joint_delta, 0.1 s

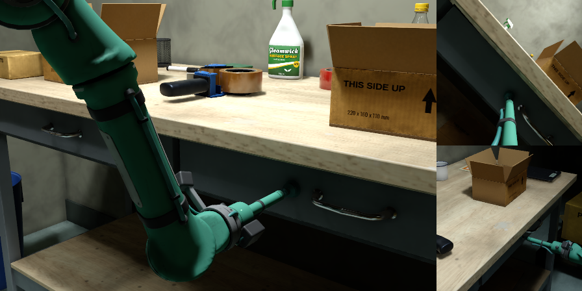R joints 75 38 70 53 -6 -87 159, 399 -667 777, 71 -70 0, -39 -39 83, 40. Torso joints 510. Camera -440 -443 1095, 96 -9 -27, -10 -100 0

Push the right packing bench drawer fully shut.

R504484504516491508494500
